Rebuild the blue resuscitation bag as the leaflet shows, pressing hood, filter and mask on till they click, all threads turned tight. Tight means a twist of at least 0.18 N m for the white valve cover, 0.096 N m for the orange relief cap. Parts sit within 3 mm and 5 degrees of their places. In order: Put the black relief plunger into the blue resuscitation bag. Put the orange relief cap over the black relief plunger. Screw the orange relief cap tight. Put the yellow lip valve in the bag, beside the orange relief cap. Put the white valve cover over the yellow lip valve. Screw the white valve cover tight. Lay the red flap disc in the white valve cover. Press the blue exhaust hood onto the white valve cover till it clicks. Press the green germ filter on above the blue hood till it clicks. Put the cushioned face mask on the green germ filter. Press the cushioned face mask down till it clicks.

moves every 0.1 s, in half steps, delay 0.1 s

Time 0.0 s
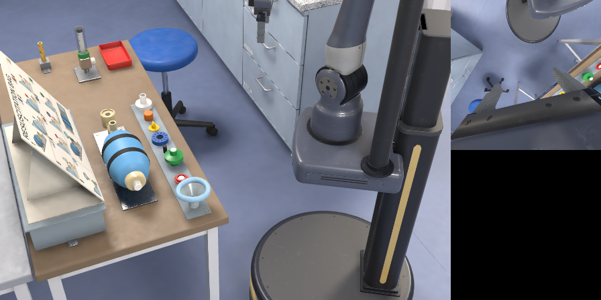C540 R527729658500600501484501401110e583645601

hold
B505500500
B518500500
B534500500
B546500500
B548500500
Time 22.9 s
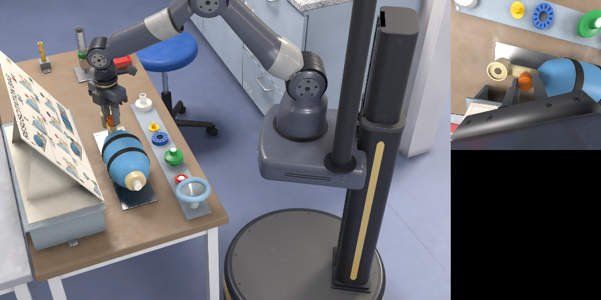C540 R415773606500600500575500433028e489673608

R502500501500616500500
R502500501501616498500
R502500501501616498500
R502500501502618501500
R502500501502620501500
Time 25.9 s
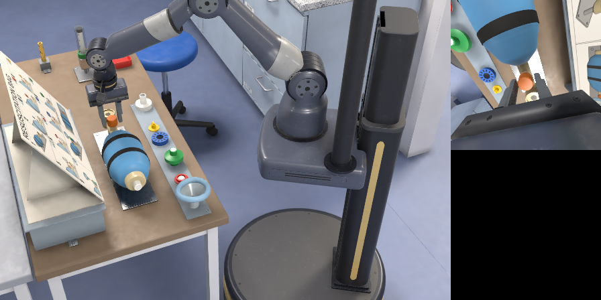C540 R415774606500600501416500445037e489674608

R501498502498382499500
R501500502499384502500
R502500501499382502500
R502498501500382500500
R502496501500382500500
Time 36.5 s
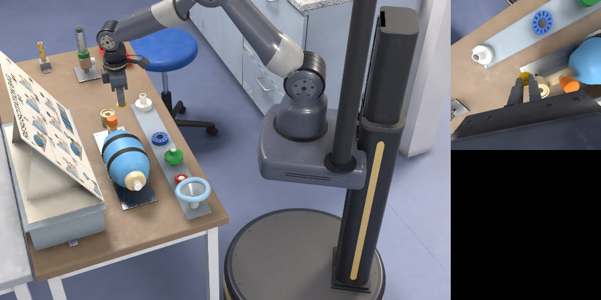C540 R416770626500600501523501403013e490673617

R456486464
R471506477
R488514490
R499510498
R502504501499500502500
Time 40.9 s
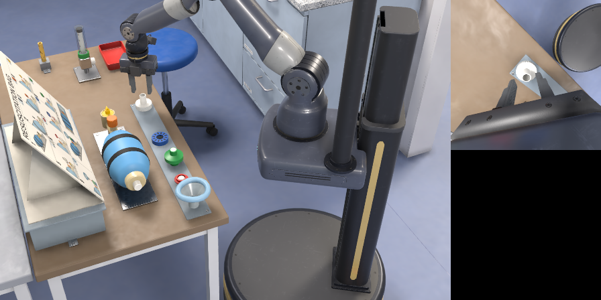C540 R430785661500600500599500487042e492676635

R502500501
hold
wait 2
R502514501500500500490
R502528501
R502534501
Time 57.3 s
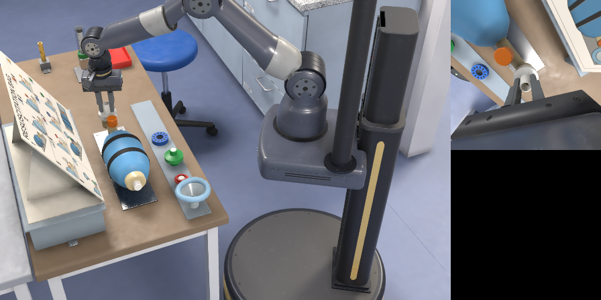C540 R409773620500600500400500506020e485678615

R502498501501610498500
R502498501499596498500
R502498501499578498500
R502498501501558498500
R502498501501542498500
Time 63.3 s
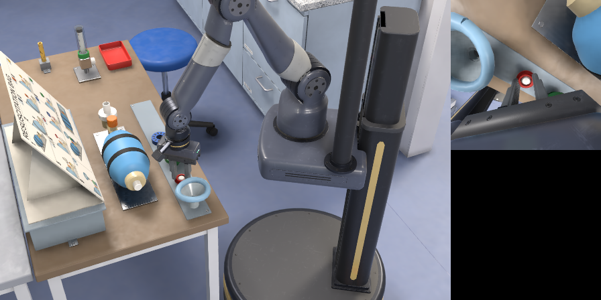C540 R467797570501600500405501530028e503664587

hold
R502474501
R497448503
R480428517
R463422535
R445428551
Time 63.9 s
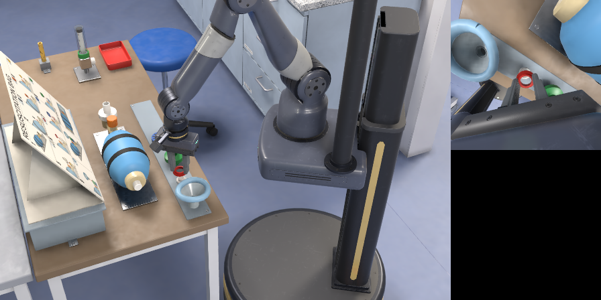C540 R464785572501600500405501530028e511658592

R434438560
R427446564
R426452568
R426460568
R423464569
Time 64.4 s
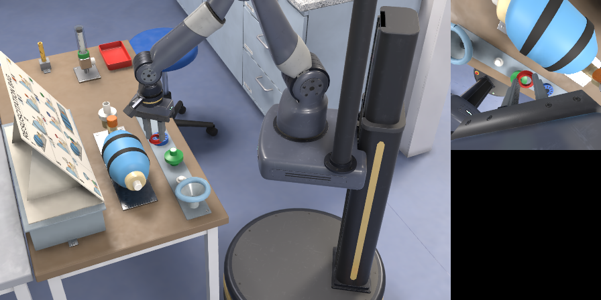C540 R446770589501600500405501530028e508658602

R423468569499498502500
R423472569
R420474572
R423480571
R425486570
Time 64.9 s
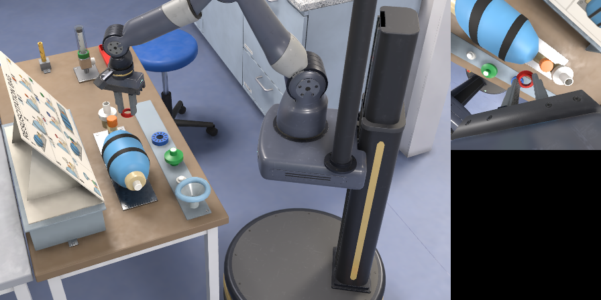C540 R424762608501600499404501529028e497666610

R432494561
R449506545
R471516529
R488516513
R497510503
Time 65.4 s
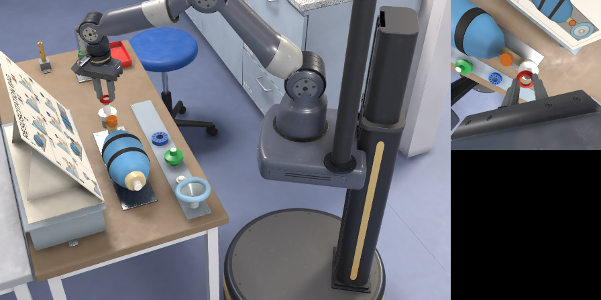C540 R410763620501600499404501529028e488675615

R502504501
hold
R502500501
hold
hold
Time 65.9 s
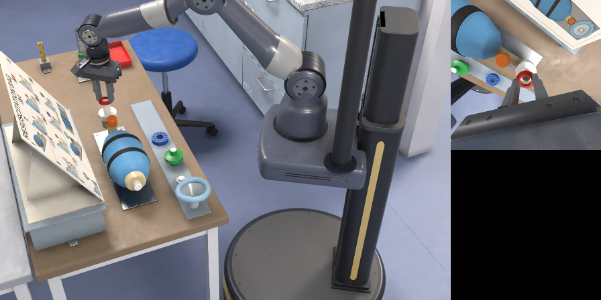C540 R409764620500600500404500529028e488675615

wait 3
R504502501
R504506501
R502508501
R502510501
R502510501
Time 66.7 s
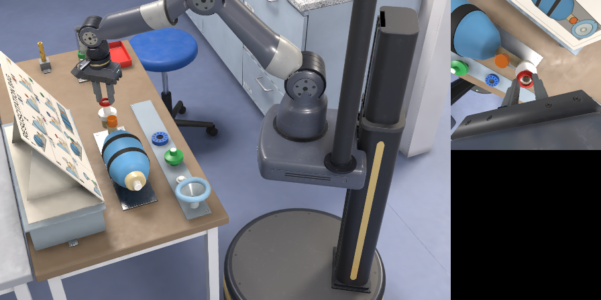C540 R409766620500600500404500529028e487676615

R502510501
R502510501
R502510501
R504510501
R504510501
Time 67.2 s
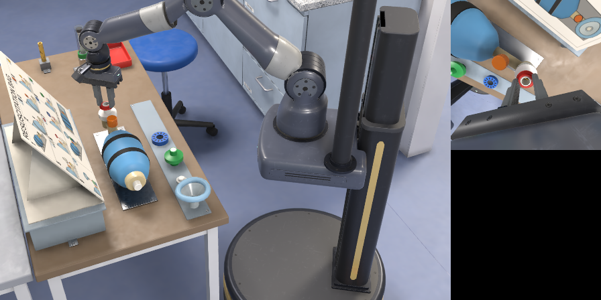C540 R409769620500600500404500529028e486677615

R502508501
R502508501
R502510501
R502510501
R502510501
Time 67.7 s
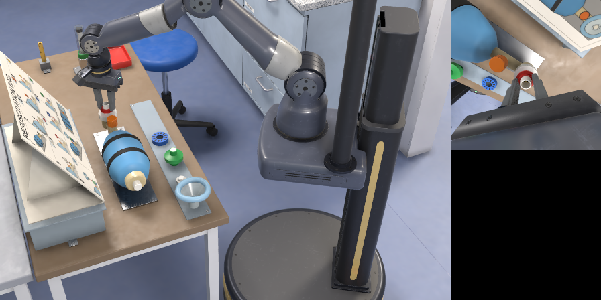C540 R409772620500600500404500529028e485678615

R504506499
hold
R502498501
hold
R502498501500500500508
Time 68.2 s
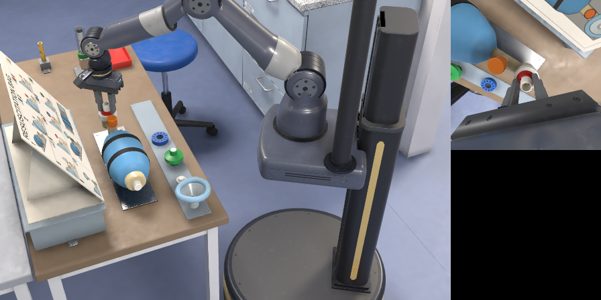C540 R410774620500600500404500529028e485678615

R502498501
hold
hold
R502474501
R506448500500498500531
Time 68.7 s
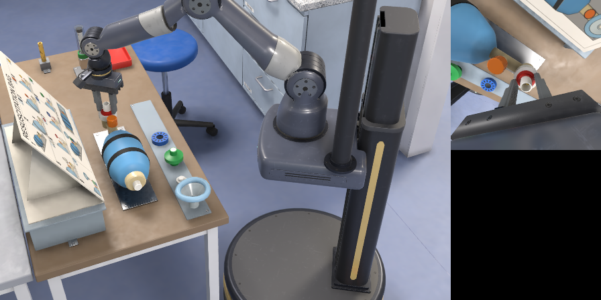C540 R409772620500600500404501529036e485677615

R523426499500496500500
R542426498500494500500
R566464494500492500500
R586516492500492500500
R586550490500492500500
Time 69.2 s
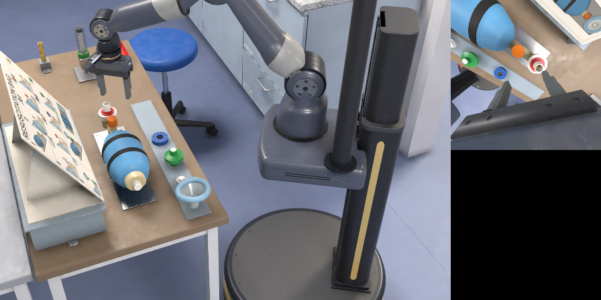C540 R421760619500600500403500524067e495668614

R579566492500492500500
R575576493500494500500
R568578495500494500500
R562580495500492500500
R554576495500492500500
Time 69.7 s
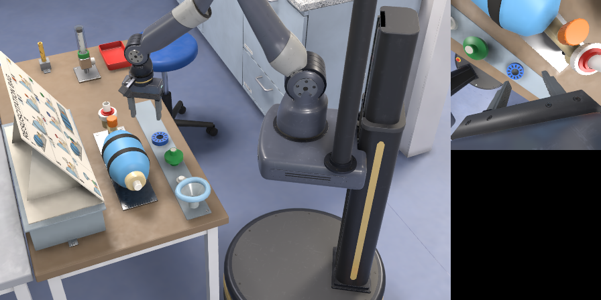C540 R442782617500600500401500517067e501663613

R541562495500494500500
R523542499500496500500
R513526500
R504512501500498500500
R502506501
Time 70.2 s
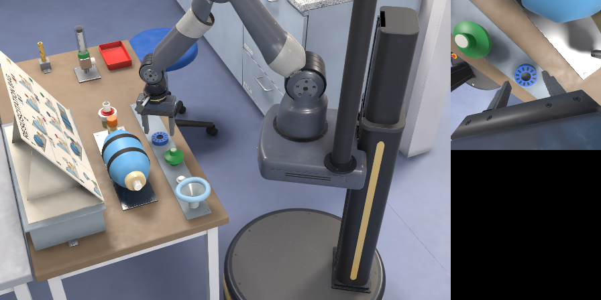C540 R448793616500600500401500513067e497666613

hold
hold
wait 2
R500508500500500500494
R501518498
R502522499
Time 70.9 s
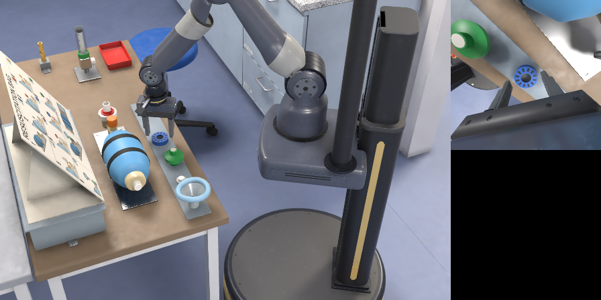C540 R448795616500600500401500513061e496667613

R502518501
R502514501
R502508501
R502502501
hold
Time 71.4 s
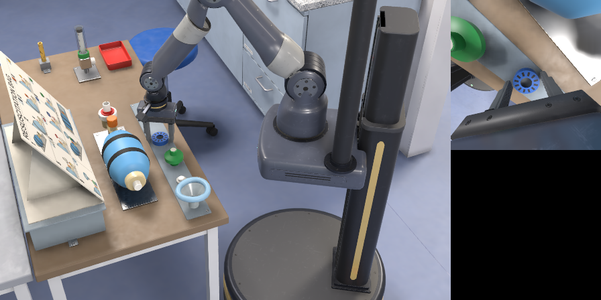C540 R448799616500600500401500513061e493669613

R502500501500500500481
hold
hold
hold
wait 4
R500474500
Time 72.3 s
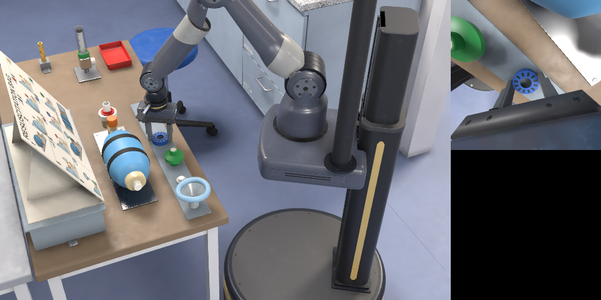C540 R448799616500600500401500513051e493670613

R499448502
R493424502
R482414503
R465412504
R452420507
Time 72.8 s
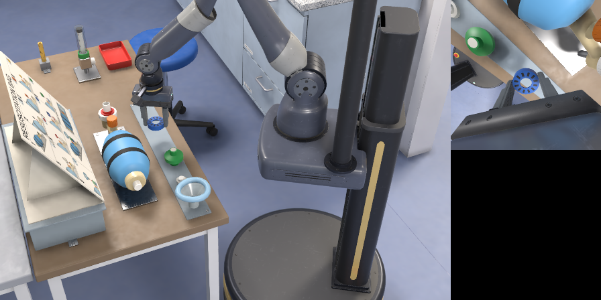C540 R445782616500600500401500513051e501663613

R438430507
R427440508
R418452509
R414462510
R411474511
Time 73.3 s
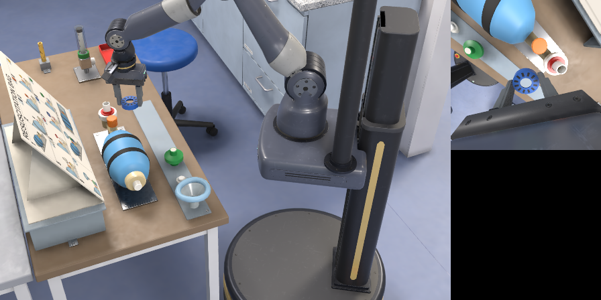C540 R423764619501600500401501513051e497666613

R413488512
R441510508
R472522504499498502500
R493520502
R500512500
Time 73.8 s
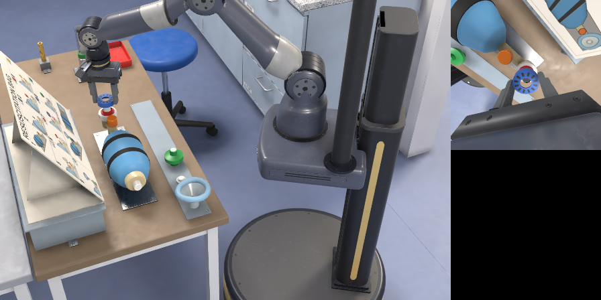C540 R410766620501600500401501512051e487675614

R502506501
R502502501
hold
hold
hold
hold
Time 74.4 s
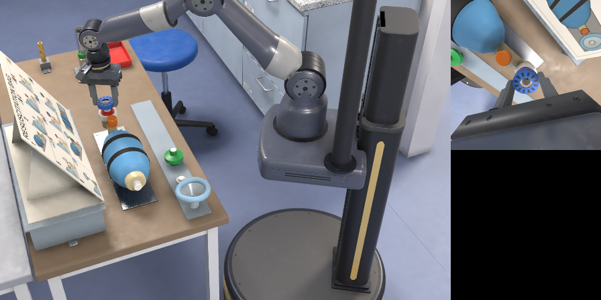C540 R409767620500600500401500512051e487676614

R504502501
R504506501
R501510502
R501510502
R502508501
R502508501
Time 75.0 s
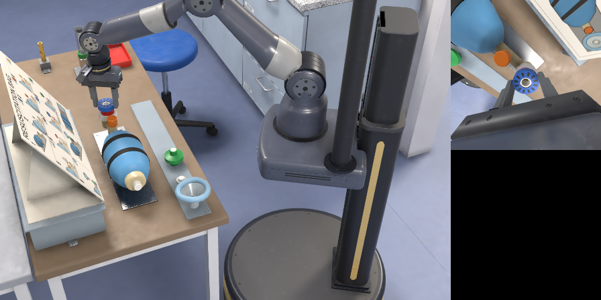C540 R409770620500600500401500512051e486677615

R502510501
R504510501
R504510501
R502508501
R502504501
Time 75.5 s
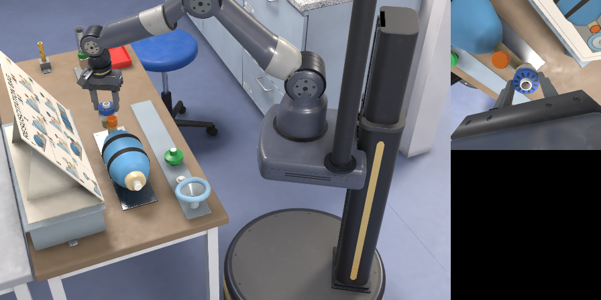C540 R410773620500600500401500512051e485678615

hold
hold
hold
R502508501
R502516501
R504522501
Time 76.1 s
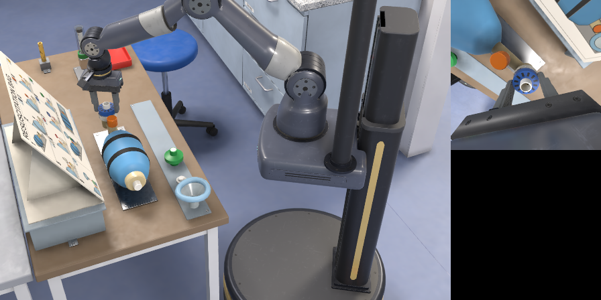C540 R409774620500600500401500512051e485678615

R504530501
R504534501
R504534501
R504534501
hold
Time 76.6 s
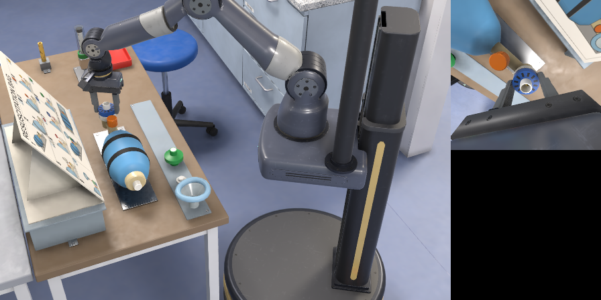C540 R409774620499600500401499512051e484678615

hold
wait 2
R504520501
R504510501
R504502501
R504498501
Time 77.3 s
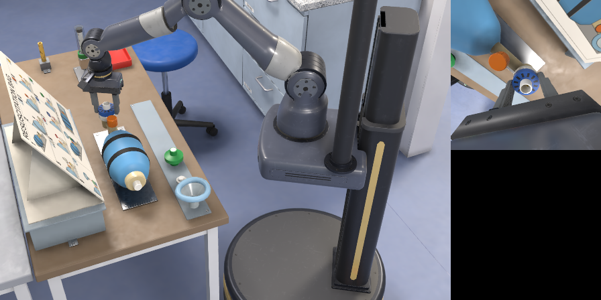C540 R409775620500600500401499512051e485678615

R504496501
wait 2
R502496501
R502498501501500498510
R502498501501500498509
hold
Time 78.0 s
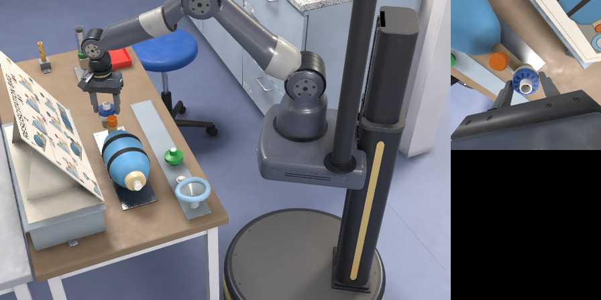C540 R409774620500600500401500512059e485678615

hold
hold
hold
R502474501
R504450499499498502500
R524440488499486502500
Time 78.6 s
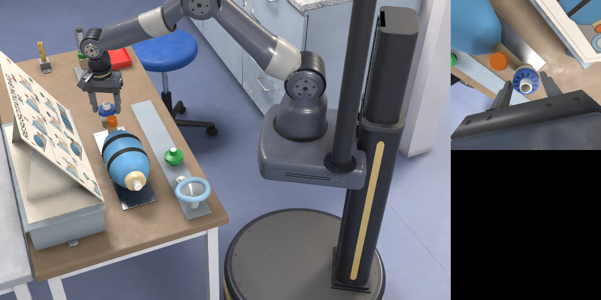C540 R409771620500600500401500512060e486676614

R548446472498472499482
R576476456500460500500
R598510443500452500500
R608530438500450500500
R610538437500448500500
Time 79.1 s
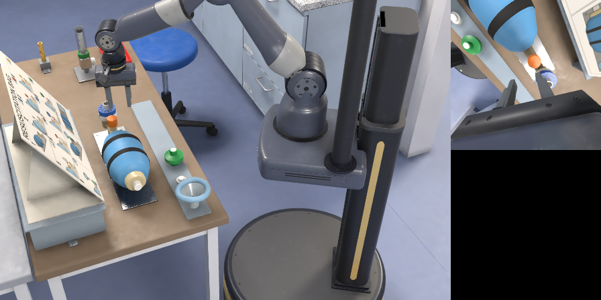C540 R427765609500600500402500479042e501662609

R607542440500448500500
R604546443499450498500
R592546448499450498500
R580542455498450499500
R555536470500460500500
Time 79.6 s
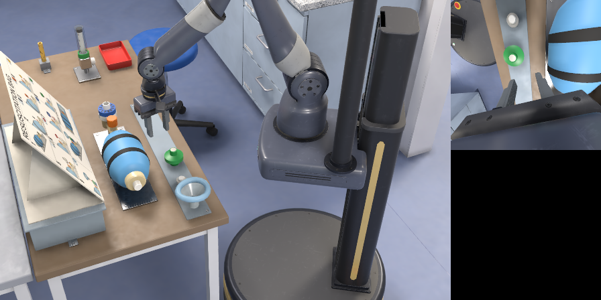C540 R454778594500600500424500436042e511657602

R535530481500470500500
R517520491498480499500
R507512498498488499500
R501506502
hold
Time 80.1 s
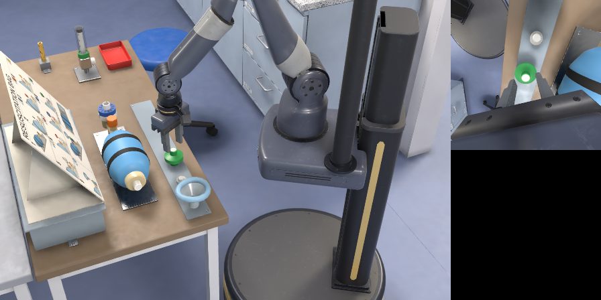C540 R461784590500600500440500420042e510658600

hold
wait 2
R501512502500500500490
R501522504
R501526504
R501522502
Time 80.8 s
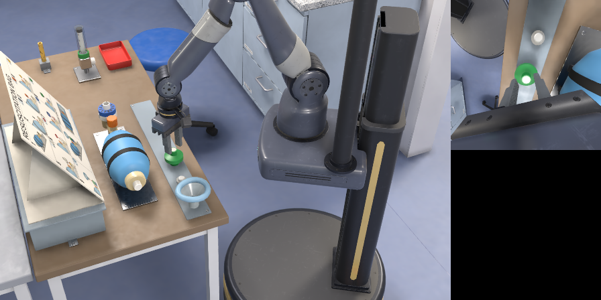C540 R461787590500600500439500420032e507660600

R502516501
R502510501
hold
hold
R499498502500500500481
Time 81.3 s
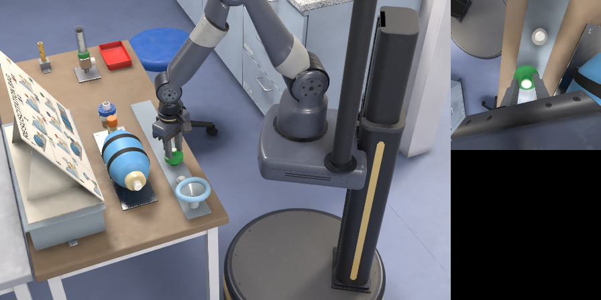C540 R461791590500600500439500420032e505661599

hold
hold
R502500501
hold
hold
hold
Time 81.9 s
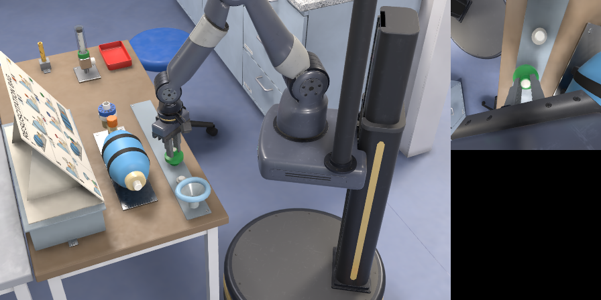C540 R461791590500600500439500420020e504661599

R502500501500500500490
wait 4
R494478507
R481456513
R457442525
R437436538
R424434546
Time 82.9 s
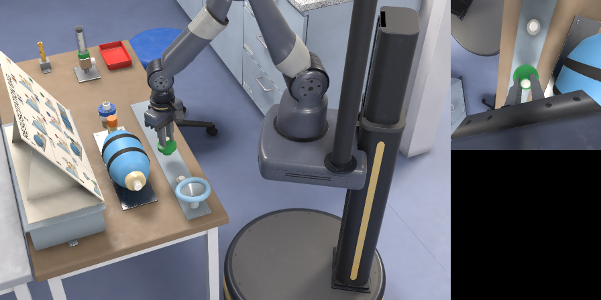C540 R452779595500600500439500420020e508658603

R416430550
R414432552
R411434553
R411440553
R409442555
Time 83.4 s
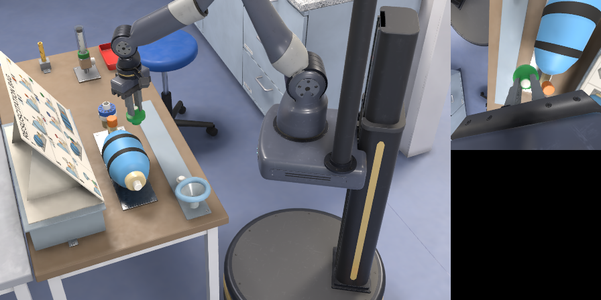C540 R431763608500600500439500421020e504661608

R416452552
R426464545
R444484534499498502500
R464502523
R485510510
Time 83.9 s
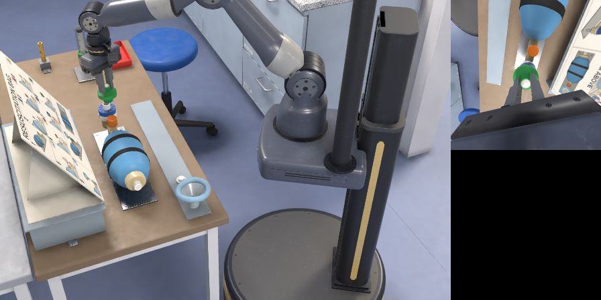C540 R411754620500600500440500420020e492670614

R497508503
R502506501
hold
R502500501
hold
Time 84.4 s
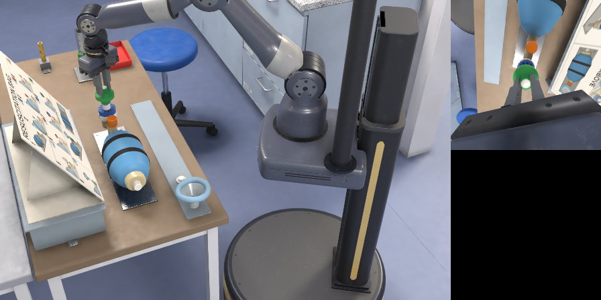C540 R410756620500600500440500420020e490672614

hold
R502500501
R501504502
R501506502
R502508501
R504510501
R504510501
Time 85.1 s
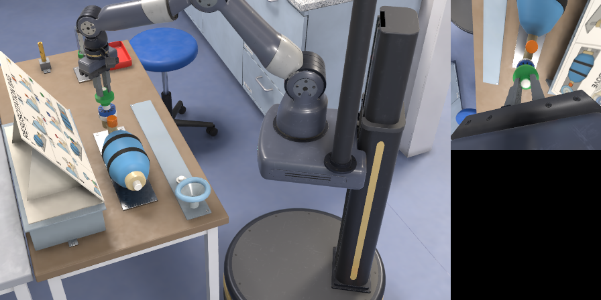C540 R409758620500600500440500420020e489673614

R502510501
R502510501
R502506501
hold
hold
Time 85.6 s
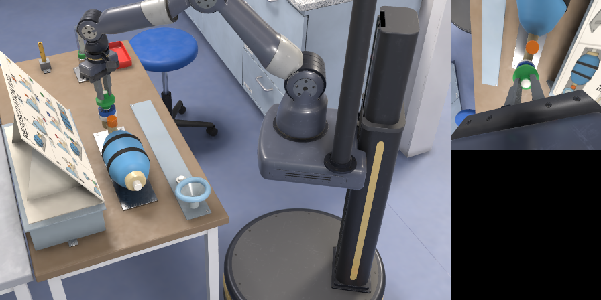C540 R409761620500600500440500420020e489674615

R502508501
R502516501
R504522501
R504530501
R502532501
R502534501
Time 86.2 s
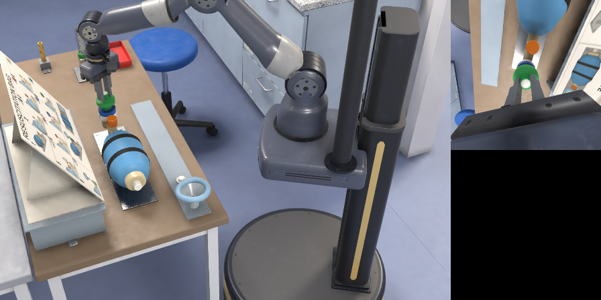C540 R409761620499600500440500420020e488674615

hold
hold
R502522501
R502512501
R502504501
R502498501
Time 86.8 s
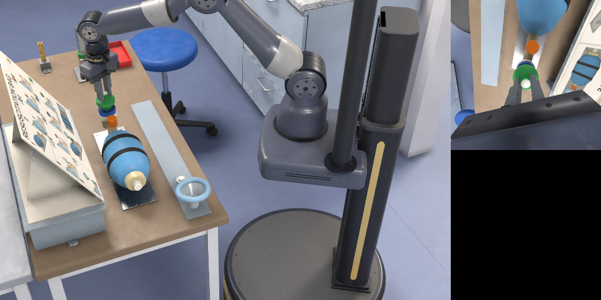C540 R409761620500600500440500420020e488674615

R502496501
hold
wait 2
R504498501500500500514
hold
hold
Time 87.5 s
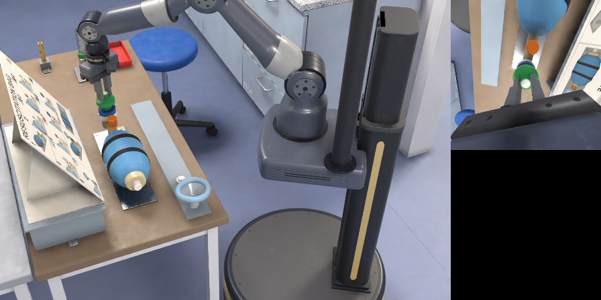C540 R410761620500600500440500420030e489674614

hold
hold
hold
R505476497500496500500
R512452489500490500540
R533446466500482500540
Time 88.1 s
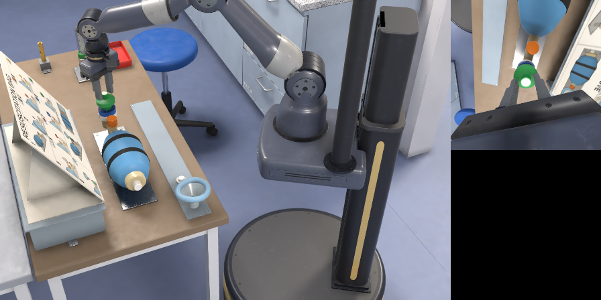C540 R410756619500600500443500418039e491672614

R557458442500474500540
R573476421500470500540
R581496415500470500540
R582512414500470500540
R581520415498470499534
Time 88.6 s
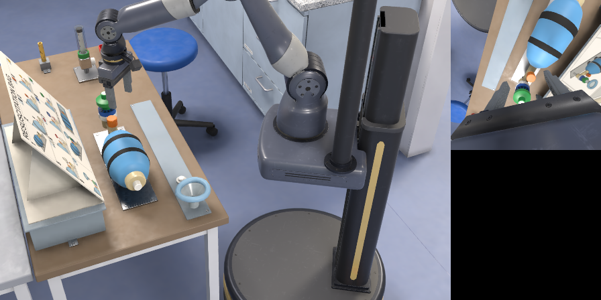C540 R429752599499600501467500406084e506659605

R581526417499470498500
R581530415501470498500
R579534415500470500500
R578536419498470499500
R578538419498470499500
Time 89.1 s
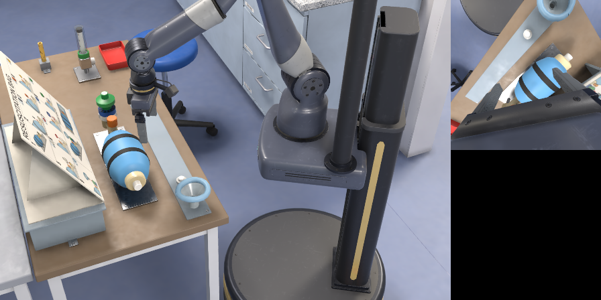C540 R450761576500600501495501400109e516655597

R578540419498470499500
R576542420500470500500
R574544424500472500500
R569546429498470499500
R560544438498470499500
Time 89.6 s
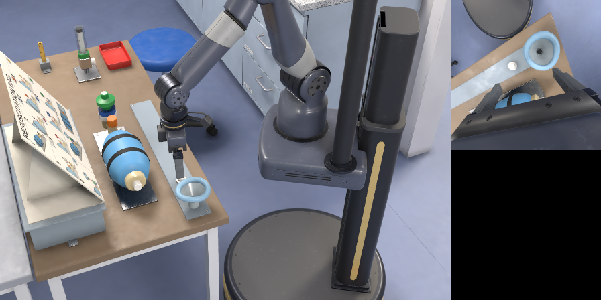C540 R471773554500600501523501403109e520655587

R542536456498476499500
R529528473498482499500
R514518487498488499500
R505512497500494500500
R499506502500496500500
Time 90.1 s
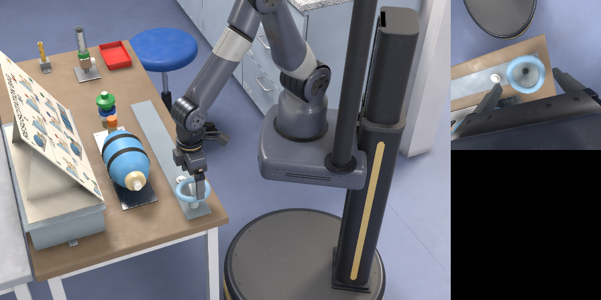C540 R477781547500600500538500407109e519657581

hold
hold
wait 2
R501512502500500500494
R501524502
R501528502
